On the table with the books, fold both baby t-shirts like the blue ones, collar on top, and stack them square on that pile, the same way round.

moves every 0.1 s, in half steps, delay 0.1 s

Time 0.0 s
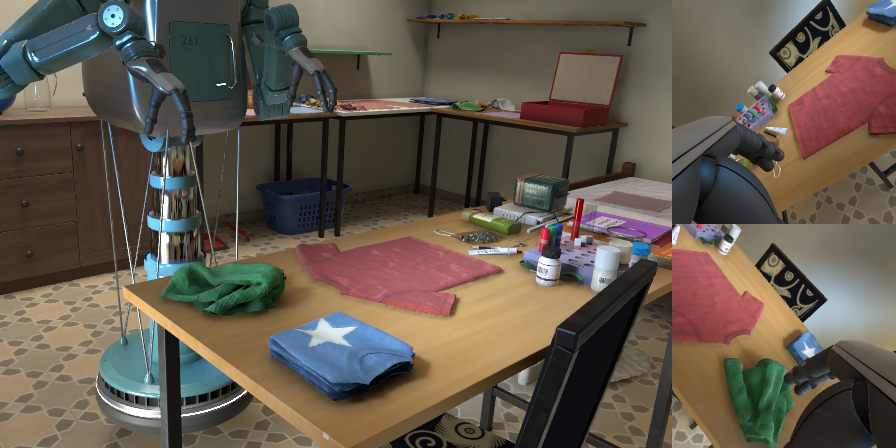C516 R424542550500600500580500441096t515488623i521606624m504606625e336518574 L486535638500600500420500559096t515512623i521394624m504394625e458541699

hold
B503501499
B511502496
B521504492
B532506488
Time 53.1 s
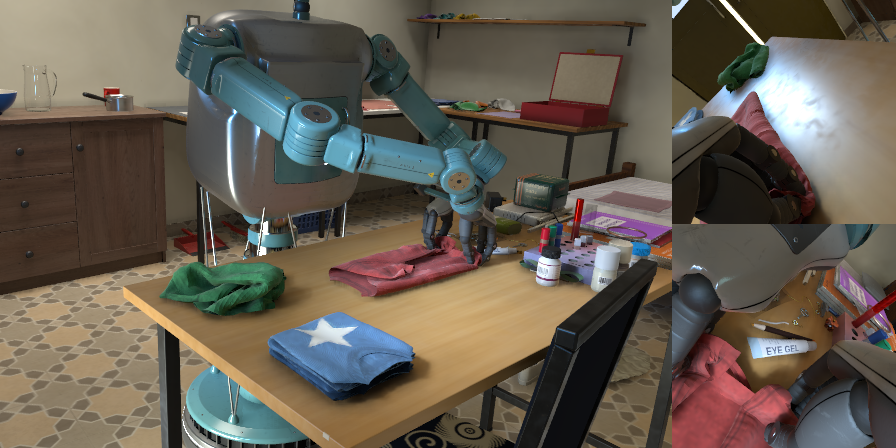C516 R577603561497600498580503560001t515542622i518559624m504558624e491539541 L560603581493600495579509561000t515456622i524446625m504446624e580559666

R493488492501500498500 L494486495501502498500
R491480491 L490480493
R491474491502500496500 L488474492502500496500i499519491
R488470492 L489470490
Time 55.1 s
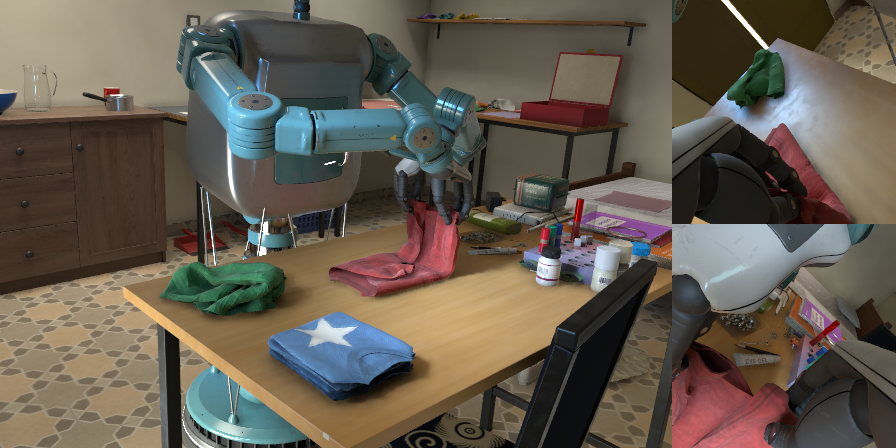C516 R559577546509599507578489561001t515543622i518559625m504558624e467533517 L542577567508600506578490561000t515455622i524448625m503446625e581555637

R473492478504498497500 L473492478504500496500
R470496479502500496500 L471496477503500495500
R470500476504500496500 L471500477504498493500
R470504476504498496500 L470504476505498494500
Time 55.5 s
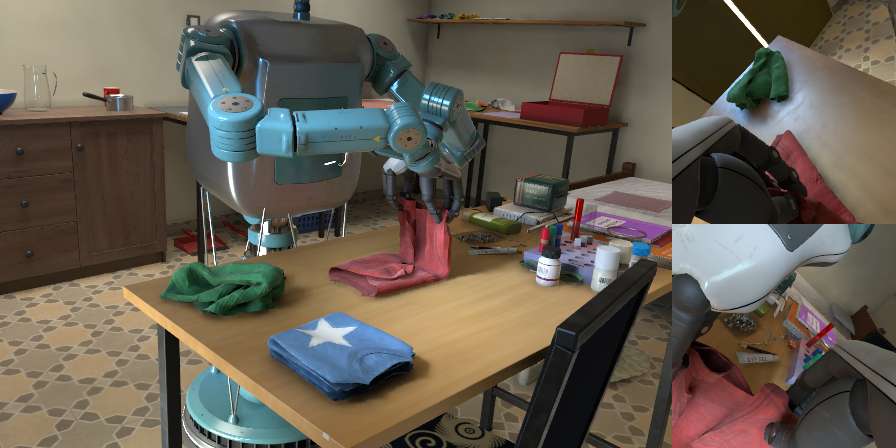C516 R553576541512599509578485561001t515543622i518559625m504558624e459534514 L536576562512599509577485561000t515455622i524448625m503446625e578553629

R470510474504498496500 L469508473504498496500
R468512475504498496500 L468512475504500496500
R466514474505500494500e459508493 L468514475503500495500
R469516473505500494500 L468514475503498495500
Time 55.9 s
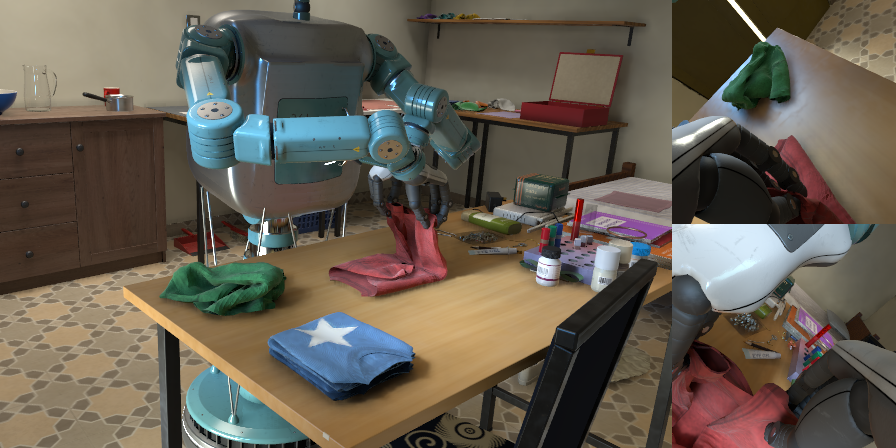C516 R546578536515598513576480561001t515543622i518559625m504558624e451537512 L529578557515598513577480561000t515455622i524448625m503446625e573553621

R470518474504500496500 L470516476503498495500
R473518478504498496500 L473518478504500496500
R474518480503498495500 L475518479504500496500
R478520482503500495500 L476518481503500495500
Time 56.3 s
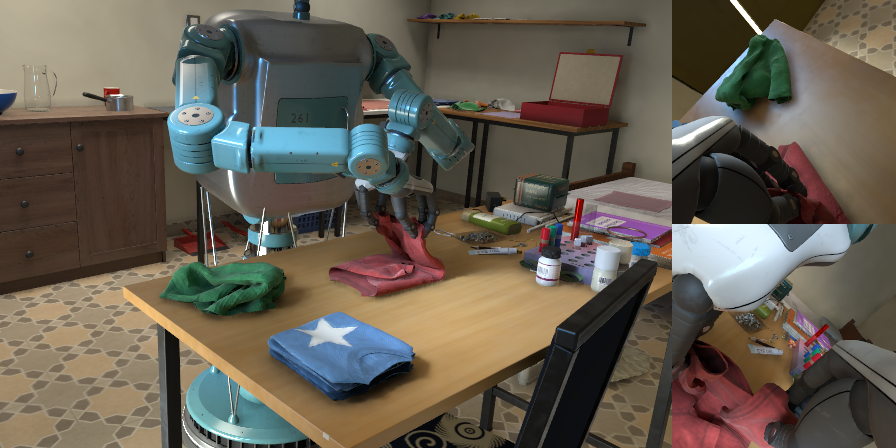C516 R540582531519597516575475561001t515543622i518559625m504558624e444539512 L524582552519597516575475561000t515455622i524448625m503446625e567552615

R479522483504500496500 L479522485503500495500
R481524484504500496500 L480526486503500495500
R480530486504500496500 L481528484503500495500
R482532487504500496500 L482532487504500497500
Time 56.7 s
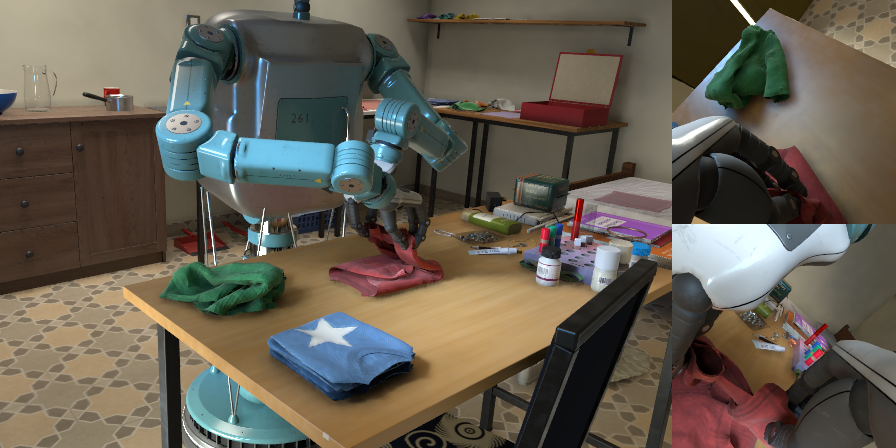C516 R536587528522596519574471561001t515543622i518559625m504558624e440543513 L519587549523596518574471560000t515455622i524448625m503446625e563553611

R485532486503500495500 L484534487504500497500
R486532488503500495500 L486532488503500495500
R486530488 L487528489
R488524492503502499500 L488522492502500496500
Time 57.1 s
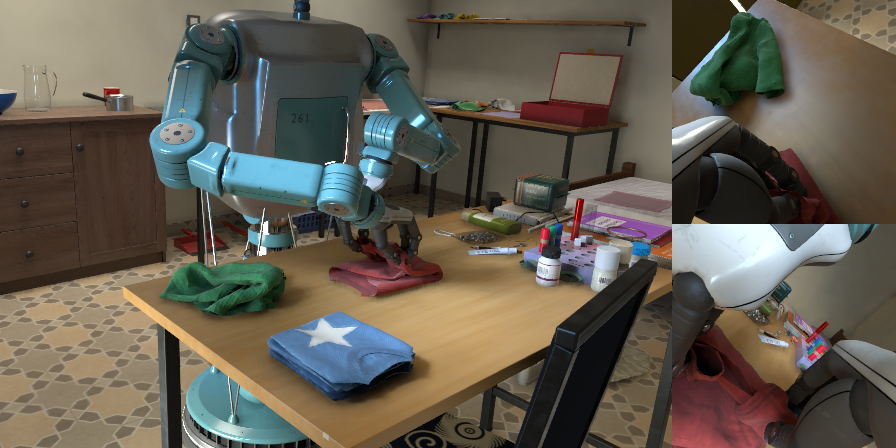C516 R533594525526594521573467560001t515543622i518559625m504558624e437547515 L517593546526595520573467560000t515455622i524448625m503446625e559553609

R494518495503500499500 L492516494
R497510496501500498500 L495510497e500494496
hold
hold
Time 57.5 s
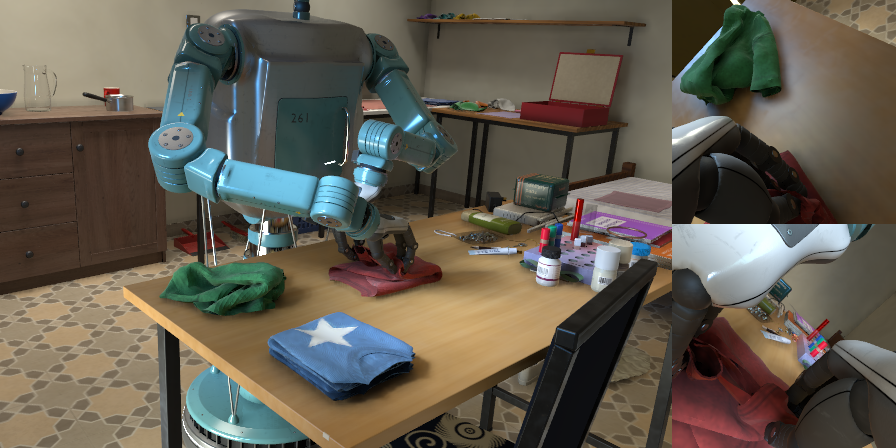C516 R532596525526594522573466559001t515543622i518559625m504558624e437548516 L515596545526594521573466559000t515454622i524448625m503446625e558553608

hold
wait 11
R496500498 L497500496
R494502495 L494502495e500490491
R489504490 L489504490e500486487
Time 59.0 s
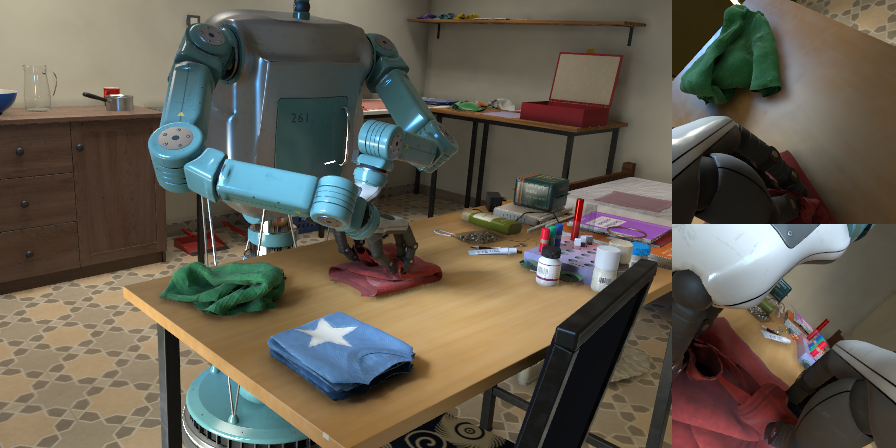C516 R532596524526594522573466559001t515543622i518559625m504558624e437548516 L515596545526594521573466560000t515454622i524448625m503446625e558552607

R486504488 L486504488e496486485
R487504489 L487504491e496488487
R491502491 L490502493e499488488
hold
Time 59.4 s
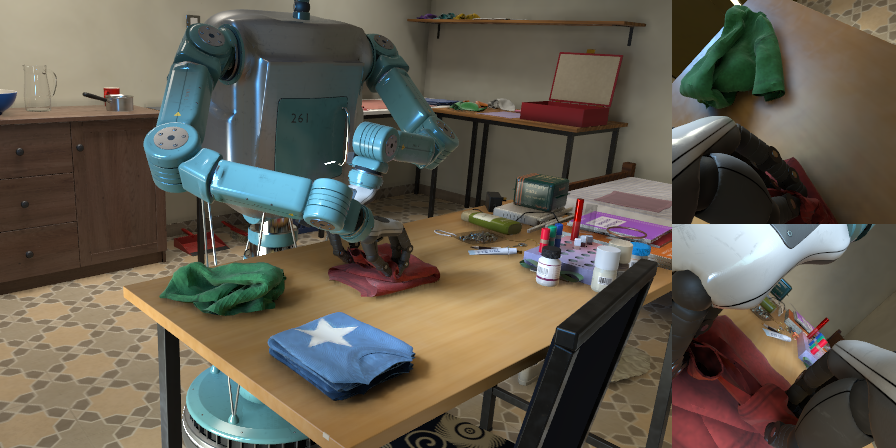C516 R529597522526594522573466559001t515543622i518559625m504558624e435548516 L512597543526594521573466559000t515454622i524448625m503446625e557549605

hold
hold
hold
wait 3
Rt503518492i502483494m500494498 Le506490496
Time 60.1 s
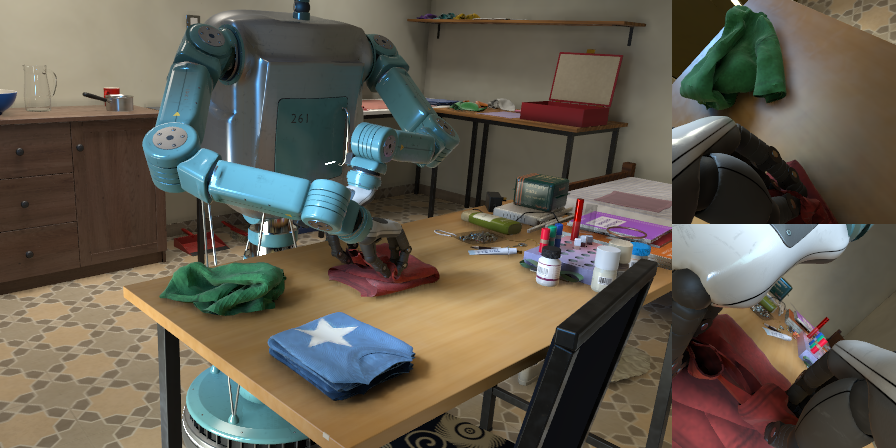C516 R529597522526594522573466559001t515543622i518559625m504558624e435548516 L512597543526594521573466559000t515454622i524448625m503446625e557549604

R498500499499500502500t502512496i503487496m500496499 L498500499499500502500t503484493i496512494m501507497
R498500499496500503500t502510496i502488496m500497499 L499498497498500504500t501498499i497504498m501501499e512488499
R496498498496500504500t501505498i501492497m501499499 L498498499497500505500t500512502i497492500m501493500e513490500
R497498496495500506500t499497500i500498499m500501500 L499498497496500504500t501510503i498495501m501497500e514492503
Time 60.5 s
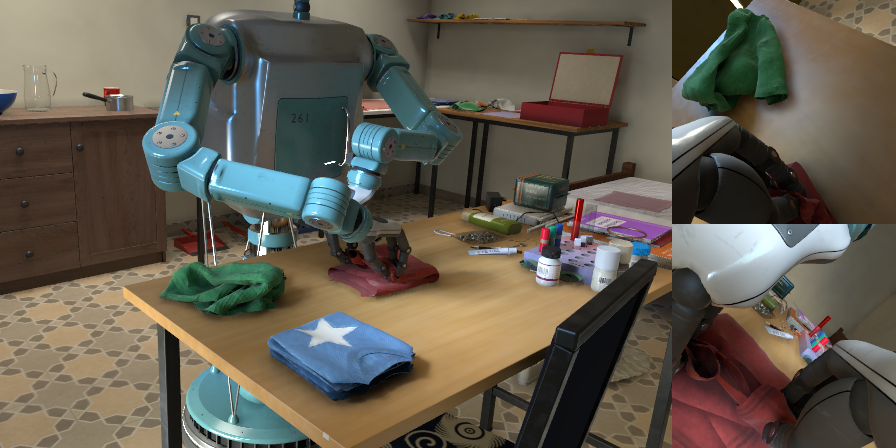C516 R529597522525595520573468560001t516542622i520559625m504558624e435547516 L512596542525595520574468560000t514455622i523447625m504444625e559547604

R497498496496500507500t499486502i501507500m500508501 L496500498495500506500t502516502i498490500m500493500e511498505
R497500496495500506500t499490502i501504501m500504501 L496498496495500506500t501507501i499495500m500497500
R495498497495500506500t499487502i501509501m500508501 L496498496495500506500t500508500i500492500m500493500
R495498497495500506500t500496500i500503500m500502500 L496498496494500508500t500501500i501498500m500498500
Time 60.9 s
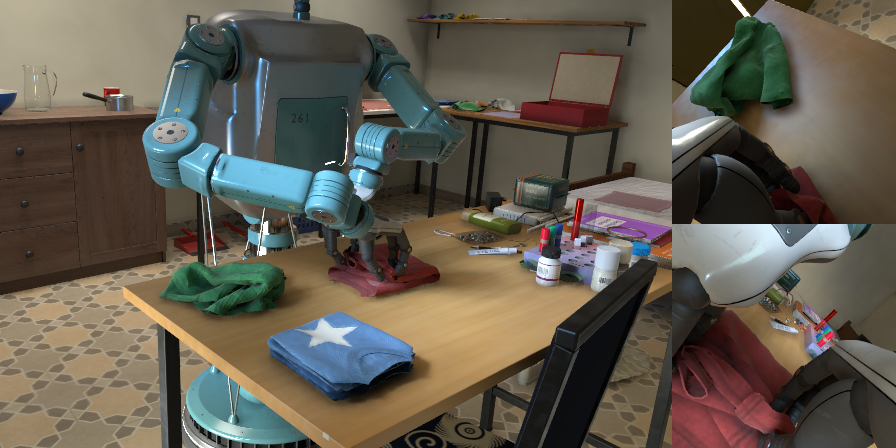C516 R528597521520597516575474561019t515530624i521564626m504564625e435545515 L511596542520597516575474561017t515470624i521437625m504437625e561547605

R496498496495500506500t500493500i500507500m500507500 L496498496494500508500t500506500i501494500m500493500
R496498496495500506500t500499500i500501500m500501500e502484492 L496498496495500506500t500502500i500498500m500497500
R494498495494500508500t500494500i500506500m500506500 L496498496495500506500t500507500i500493500m500493500
R494498495495500506500t500493500i500507500m500507500 L494498495495500506500t500502500i500498500m500498500
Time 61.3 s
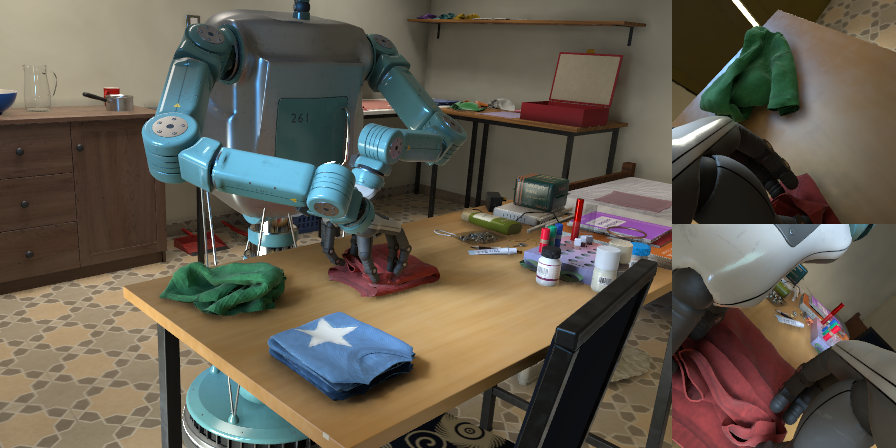C516 R527596520516598513576479562028t515525624i521568626m504568625e435543514 L510596541516598513576480562026t515473624i521433625m504432625e562548606

R492498494495500506500 L490498493495500506500t500506500i500494500m500494500
R487498489495500506500 L487498489495500506500t500503500i500498500m500498500
R483498485494500508500 L484498487495500506500t500504500i500496500m500496500
R481498484494500508500 L481498484494500508500m500498500
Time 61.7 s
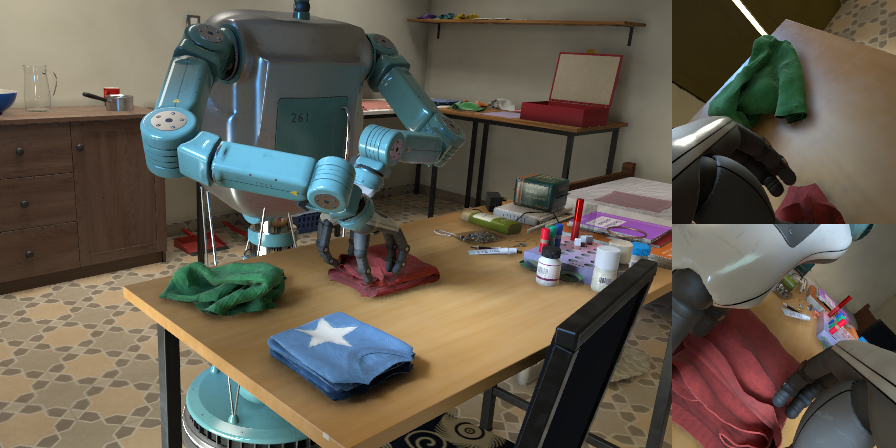C516 R524596517510599508577487562042t515519624i521575626m504575625e434540512 L507595538510599508577487563036t515479624i521427625m504427625e561549607

R481498484495500506500 L479498483494500508500t500502500
R481498484496500507500 L481496484495500506500t500502500i500499500m500499500
R485498486496500507500 L486496488495500506500i500499500
R491496491495500506500 L490494493495500506500t500502500i500499500m500499500e504496497
